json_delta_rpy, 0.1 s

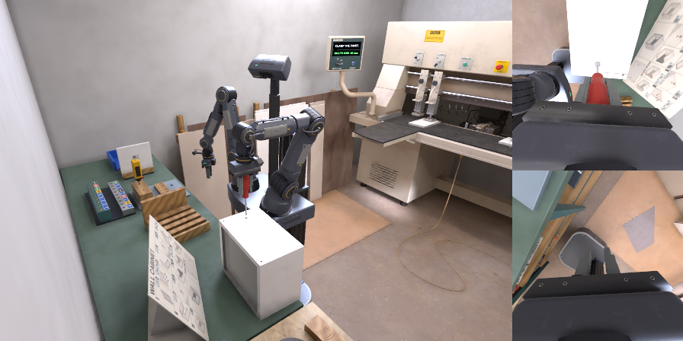R 154 -419 83, 0 0 -100, -70 -71 0, 24. L 339 314 373, 0 1 -100, 100 -4 0, 27. Base. Camera 874 1193 946, -50 -75 -43, -83 56 -1

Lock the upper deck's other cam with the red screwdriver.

{"left": {"position": {"x": -0.1, "y": -0.1, "z": -3.7}, "grip": 0.00}}
